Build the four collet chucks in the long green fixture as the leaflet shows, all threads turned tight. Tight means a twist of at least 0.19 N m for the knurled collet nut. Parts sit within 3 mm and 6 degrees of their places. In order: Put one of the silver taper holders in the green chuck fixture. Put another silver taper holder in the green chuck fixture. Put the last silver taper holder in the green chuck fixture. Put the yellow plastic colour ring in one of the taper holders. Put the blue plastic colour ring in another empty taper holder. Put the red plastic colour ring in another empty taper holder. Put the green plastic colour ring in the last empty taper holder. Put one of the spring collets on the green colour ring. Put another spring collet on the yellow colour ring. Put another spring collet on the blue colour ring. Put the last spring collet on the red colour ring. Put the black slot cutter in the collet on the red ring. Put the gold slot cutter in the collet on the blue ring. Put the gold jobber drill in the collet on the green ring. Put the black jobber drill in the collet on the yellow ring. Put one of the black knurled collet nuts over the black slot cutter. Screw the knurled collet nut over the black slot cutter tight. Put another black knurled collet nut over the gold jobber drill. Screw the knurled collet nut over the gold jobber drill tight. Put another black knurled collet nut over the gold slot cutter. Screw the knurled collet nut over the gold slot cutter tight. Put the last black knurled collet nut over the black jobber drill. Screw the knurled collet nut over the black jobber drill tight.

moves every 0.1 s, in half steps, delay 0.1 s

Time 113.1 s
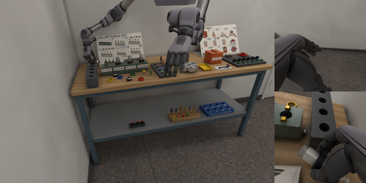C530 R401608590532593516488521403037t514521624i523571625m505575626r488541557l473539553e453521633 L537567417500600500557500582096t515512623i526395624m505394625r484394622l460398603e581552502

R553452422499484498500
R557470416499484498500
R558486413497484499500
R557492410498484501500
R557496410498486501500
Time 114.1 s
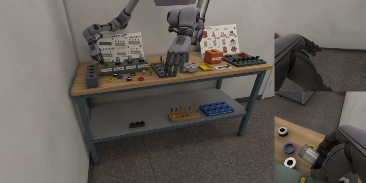C530 R430599546528593523516519403037t515521624i523571625m505574626r488542556l472539551e465542617 L537567417500600500557500583096t515512623i526395624m505394625r484394622l460398603e581552502

R556510412498484501500
R555526417500484500500
R550544425500484500500
R539556443500486500500
R525560463498488501500
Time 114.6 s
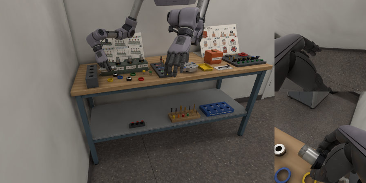C530 R445606523524593527531519407037t515521624i523571625m505574626r488542556l472539551e480554589 L537567416500600500556500583096t515512623i526395624m505394625r484394622l460398603e581552502

R512556481498490501500
R506544492501492502500
R501536496
R499530498498498501500
R500526500
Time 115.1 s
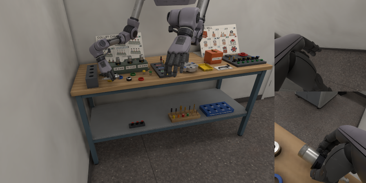C530 R449621518522593529539519410037t515521624i523571625m505574626r488542556l472539551e483554578 L537567416500600500557500582096t515512623i526395624m505394625r484394622l460398603e581552502

R498522501
R497516499
R497508499t505533489i499483496m500480493r500501499l500501500
R499506498
R500504500
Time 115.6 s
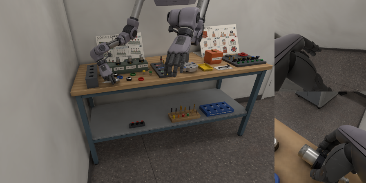C530 R449626518522593528539518410037t515521624i523571625m505574626r488542556l472540551e483553576 L537567417500600500557500582096t515512623i526395624m505394625r484394622l460398603e581552502

hold
hold
R498502501t502519496i499491498m500489497
Rt500502500i500499500m500499500
Rt500499500i500501500m500501500
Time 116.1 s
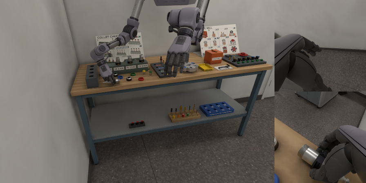C530 R449627518521594528539518410037t516520624i523571625m505574626r488543556l472540551e483553576 L537567417500600500557500582096t515512623i526395624m505394625r484394622l460398603e581552502

hold
Rt499500500i500501500m500501500
Rt500499500
R500500500t500496500i500504500m500504500
Rt499493499i501509499m500508499r500498504l500498504
Rt499492500i501513499m500510499r500497506l500499504
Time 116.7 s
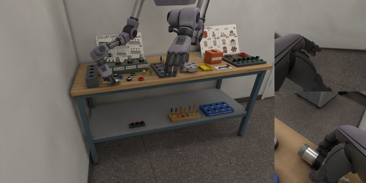C530 R449627518521594528539518410044t516517624i523574626m505577626r488543556l472540551e483553576 L537567417500600500557500582096t515512623i526395624m505394625r484394622l460398603e581552502

Ri501508500m500506500r500498508l500499505
Rm500501500l500499505
R500496500i500499500r500500504
R500478500i500499500
R501456502
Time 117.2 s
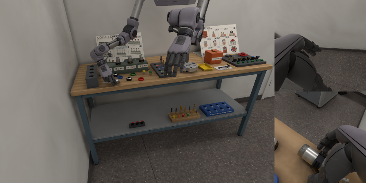C530 R449627518521594528539518410061t515509624i524585625m505585625r489540564l473538558e483553576 L537567417500600500557500582096t515512623i526395624m505394625r484394622l460398603e581552502

R501438502r500500501l500500501
R500434500
R501456497
hold
R500500500
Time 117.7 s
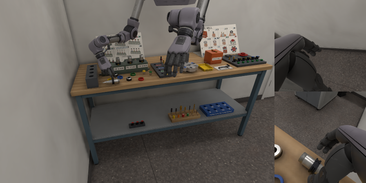C530 R449613518521594528539518410061t515509624i524584625m505585625r489540566l473538560e484554581 L537567417500600500557500582096t515512623i526395624m505394625r484394622l460398603e581552502

hold
hold
hold
B499504500
B496516500
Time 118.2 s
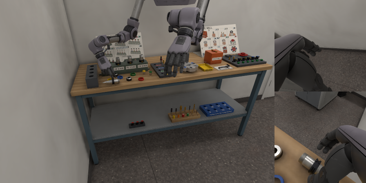C530 R449613518521594528539518410061t515509624i524584625m505585625r489540566l473538560e484554580 L537567416500600500557500582096t515512623i526395624m505394625r484394622l460398603e581552502

B491531500
B488542500
B487545501
B489539501
R496498501 B492528500
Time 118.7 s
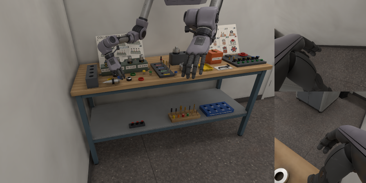C530 R468613511521594528539518410061t515509624i524584625m505585625r489540566l473538560e500554575 L556567410500600500556500583096t515512623i526395624m505394625r484394622l460398603e597552497

B496512500
hold
hold
hold
hold
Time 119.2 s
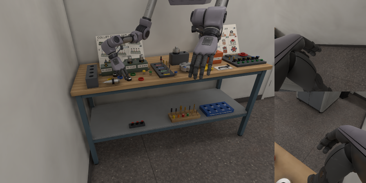C530 R472613510521594528539518410061t515509624i524584625m505585625r489540566l473538560e507554572 L561567409500600500556500583096t515512623i526395624m505394625r484394622l460398603e605552495

hold
hold
R490500508490502519500
R481500517482504538500
R482500526480504545500
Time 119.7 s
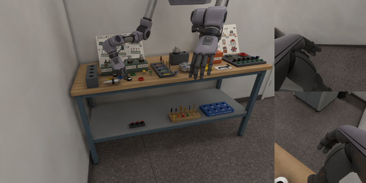C530 R470613511508597522535517408061t515509624i524584625m505585625r489540566l473538560e511556579 L561567409500600500556500583096t515512623i526395624m505394625r484394622l460398603e605552495

R480500522478504546500
R479500518478502544500
R478502521478502544500
R478504521478504546500
R479508518478504546500
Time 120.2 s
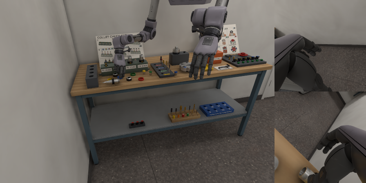C530 R462613516467594502526511404061t515509624i524584625m505585625r489540566l473538560e524559596 L561567409500600500556500583096t515512623i526395624m505394625r484394622l460398603e605552495

R481512517478504546500
R481516517478504546500
R486526515476504547500
R491532512479504543500
R498522507489502527500
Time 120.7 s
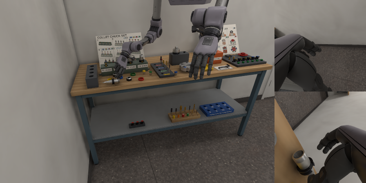C530 R457617519434574488520502402061t515509624i524584625m505585625r489540566l473538560e535559604 L561567409500600500556500583096t515512623i526395624m505394625r484394622l460398603e605552495

hold
R499502498499500503500
R500502500
hold
hold
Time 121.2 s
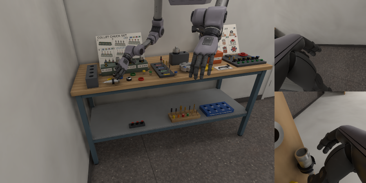C530 R457618520428568486519500402061t515509624i524584625m505585625r489540566l473538560e539559604 L561567409500600500556500583096t515512623i526395624m505394625r484394622l460398603e605552495

hold
hold
R498500501
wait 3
R504518499t500503500i500496500m500497500
R507534495t500505500i500495500m500495500
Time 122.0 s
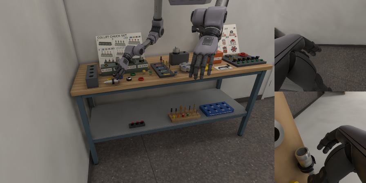C530 R456618520428568486519500402061t515509624i524584625m505585625r489540566l473538560e538559604 L561567409500600500556500583096t515512623i526395624m505394625r484394622l460398603e605552495

R505532496501502502500i500495500m500495500
R501526497t500504500i500495500m500495500
R502524499500500500500t500504500i500495500m500495500
R500522500t500504500i500495500m500495500
Rt500504500i500495500m500495500
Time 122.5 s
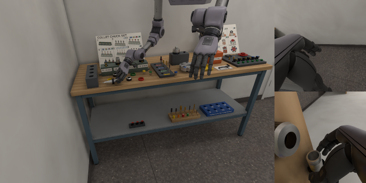C530 R457626519428568487519501402047t515515624i523577625m505578625r489540566l473538560e539559600 L561567409500600500556500583096t515512623i526395624m505394625r484394622l460398603e605552495

R500504500t500504500i500495500m500495500
Rt500504500i500495500m500495500
Rt500504500i500495500m500495500
Rt500504500i500495500m500495500
Rt500505500i500495500m500498500
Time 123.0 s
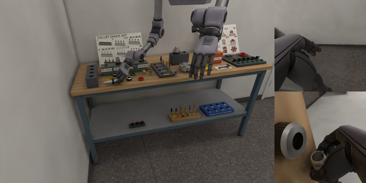C530 R457628519428568487519501402034t515521625i522569625m505570625r489540566l473538560e538559600 L561567409500600500556500583096t515512623i526395624m505394625r484394622l460398603e605552495

Rt500505500i500495500m500501500
Rt500501500i500499500m500499500
Rt500508498i500496499m500495499r500500499l500500499
Rt501515496i499492497m500491497r500500497l500500497
Rt502520494i499490496m500490496
Ri499490497r500500497
Rt502520494i499489497m500490496r500500497l500500498
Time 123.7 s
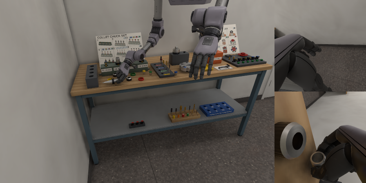C530 R457628519428568487519501402026t515525624i522565625m505567625r489540564l473538557e538559600 L561567409500600500556500583096t515512623i526395624m505394625r484394622l460398603e605552495

Rm500490497l500500498
Rr500500497l500500498
Rl500500498
Rr500501497l500501498
R500498500
R500494500r500501498l500501498
R501486502
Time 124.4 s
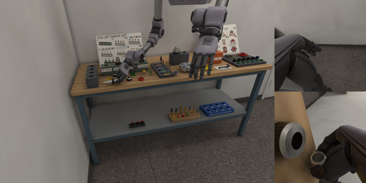C530 R457628519428568487519501402025t515526624i522565625m505567625r488541558l473539553e538559600 L561567409500600500556500583096t515512623i526395624m505394625r484394622l460398603e605552495

R503480501
R500474500m500489496r500501499l500501499
R499468498
R499462498
R500462500
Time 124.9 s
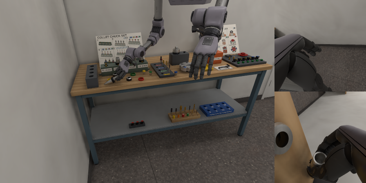C530 R457621519428568487519501402025t516526624i522565625m505566625r488542556l472540551e539559602 L561567409500600500556500583096t515512623i526395624m505394625r484394622l460398603e605552495

R500464500
R500470500
R499470498
R499474498
R500478500
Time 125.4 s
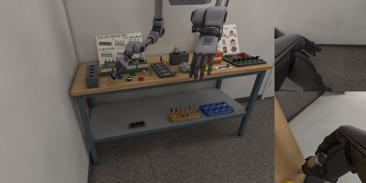C530 R457613519428568487519501402025t516526624i522565625m505565625r488543556l472540551e540558605 L561567409500600500556500583096t515512623i526395624m505394625r484394622l460398603e605552495

R500486500
hold
hold
hold
hold
R500476500497504499500t501528490i499484495m500487494
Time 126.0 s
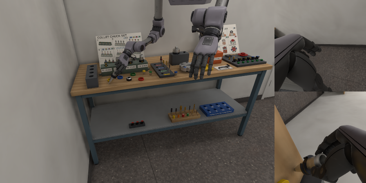C530 R457611519428568487519501402025t516526624i522565625m505566625r488543556l472540551e540558605 L561567409500600500556500583096t515512623i526395624m505394625r484394622l460398603e605552495

R498454501497510497500t502532488i499482494m500485493
R497444499495520493500t502533488i499481494m500484493
R497440499492528490500
R497442499490530491500t503533487
R495440504490532491500
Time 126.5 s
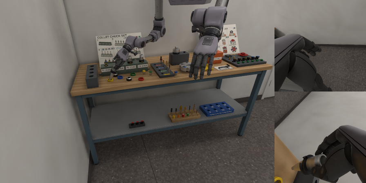C530 R457600520431572494505496400024t515526624i522564625m505565625r488543556l472540551e542558605 L561567409500600500556500583096t515512623i526395624m505394625r484394622l460398603e605552495

R494440506490534489500
R491442510492532488500
R486444515492532490500
R482448521490532491500
R477462531492532490500
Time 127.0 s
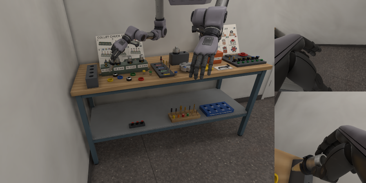C530 R455585523439579507474488404024t515526624i522564625m505565626r488543556l472540551e544559601 L561567409500600500556500583096t515512623i526395624m505394625r484394622l460398603e605552495

R472474540492532490500
R469486543492532490500
R469494545492532488500
R468496548492532488500
R468496548492532488500
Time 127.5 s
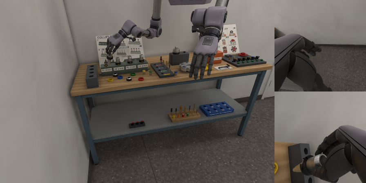C530 R448579535454587517442485420024t514526624i522564625m505565626r488543556l472540551e530557610 L561567409500600500556500583096t515512623i526395624m505394625r484394622l460398603e605552495

R468496548492532490500
R467496546492532490500
R468496548492532488500
R466496548490532489500
R466496548490532489500t505533487m500483492
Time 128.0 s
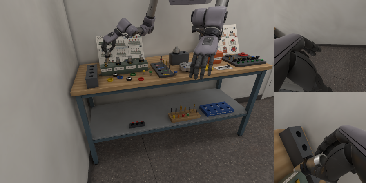C530 R441579547468593521421486440024t514526624i522564625m505565626r488543556l472540551e517551620 L561567409500600500556500583096t515512623i526395624m505394625r484394622l460398603e605552495

R468498548492532488500
R468498548492532490500
R468502548492532488500
R472510542492530490500
R479516531495526491500
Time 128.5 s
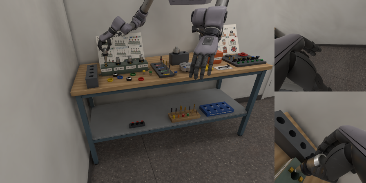C530 R433580560485597519406492468024t515526624i522564625m505565625r488543556l472540551e500537633 L561567409500600500556500583096t515512623i526395624m505394625r484394622l460398603e605552495

R490512514496514495500
R495502504499504498500
R498496501
hold
hold
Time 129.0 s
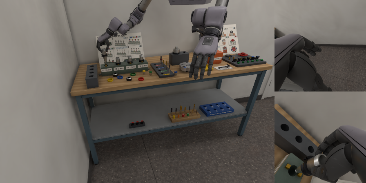C530 R430583565491598518402495480024t515526624i522564625m505565625r488543556l472540551e497533634 L561567409500600500556500583096t515512623i526395624m505394625r484394622l460398603e605552495

hold
R500504500497504499500
R498512501496506499500
R498520501496504499500
R500526500496504499500
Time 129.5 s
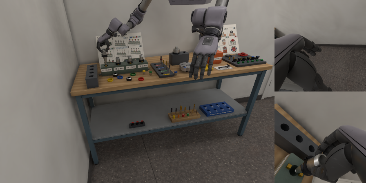C530 R430584565492598516402495482024t515526624i522564625m505565625r488543556l472540551e498534634 L561567409500600500556500583096t515512623i526395624m505394625r484394622l460398603e605552495

R500536500498502501500
R500540500
R500538500
R500532500
R500524500
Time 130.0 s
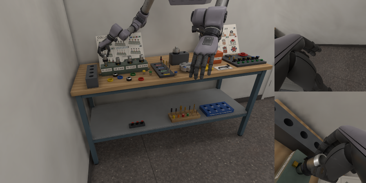C530 R430594565492599515401495484024t515526624i522564625m505565625r488543556l472540551e505541629 L561567409500600500556500583096t515512623i526395624m505394625r484394622l460398603e605552495

R500518500
R498510501
hold
R499496498
hold
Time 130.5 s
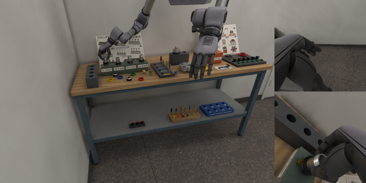C530 R430599565492599515402495483024t515526624i522564625m505565625r488543556l472540551e507544627 L561567409500600500556500583096t515512623i526395624m505394625r484394622l460398603e605552495

hold
hold
R498496501
hold
hold
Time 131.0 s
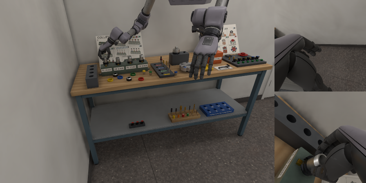C530 R430599565492599515402495483024t515526624i522564625m505565625r488543556l472540551e507544627 L561567409500600500556500583096t515512623i526395624m505394625r484394622l460398603e605552495

hold
R498498501
R498504501
R500508500
R499508498
R499508498
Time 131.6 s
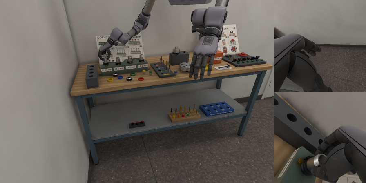C530 R430601565492599515402495483024t515526624i522564625m505565625r488543556l472540551e508544627 L561567409500600500556500583096t515512623i526395624m505394625r484394622l460398603e605552495

R500508500
R500506500
hold
hold
hold
R500500500t502517495i499490497m500492497
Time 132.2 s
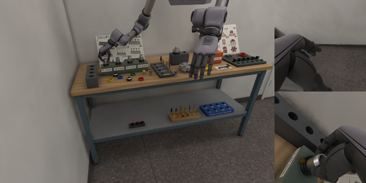C530 R430603565492599515402495483024t515526624i522564625m505565625r488543556l472540551e509545625 L561567409500600500556500583096t515512623i526395624m505394625r484394622l460398603e605552495

Rt500499500i500499500m500499500
Ri500501500m500501500
hold
Rt500501500i500501500m500501500
R500498500t500500499i500501500
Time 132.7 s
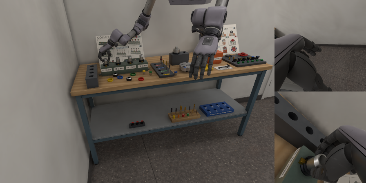C530 R430603565492599515402495483028t515524624i522566626m505567626r488543556l472540551e509545625 L561567409500600500556500583096t515512623i526395624m505394625r484394622l460398603e605552495

R500490500t500496500i500505500m500505500
R500480500t500493499i501508499m500509499r500498505l500499504
R501470502t500492500i501510499m500510499r500497506l501498505
R500466500t500495500i501507500m500506500r500498507l501498506
R500476500t500498500m500502500r500500505l500499504
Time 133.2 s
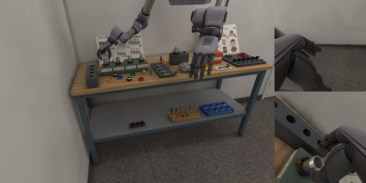C530 R430597565492599514402494483045t515516624i523576625m505577625r489540561l473538555e507543628 L561567409500600500556500583096t515512623i526395624m505394625r484394622l460398603e605552495

Rr500500504l500500503
Rt500501500
Rl500500501
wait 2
R507486483497500499500t500496500i500503500m500504500
R514472461497500497500t500492500i501507500m500507500
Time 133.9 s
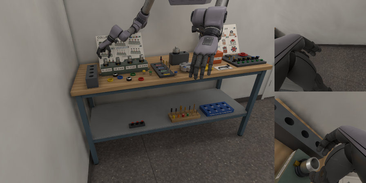C530 R430595565492599515402495483046t515516624i523578626m505578625r489540566l473538559e505542629 L561567409500600500556500583096t515512623i526395624m505394625r484394622l460398603e605552495

R521476435495498498500t500491500i501508500m500509500
R528490418492498496500m500506500
R532508412494498496500
R531524415494498496500i500501500
R527550427492498496500
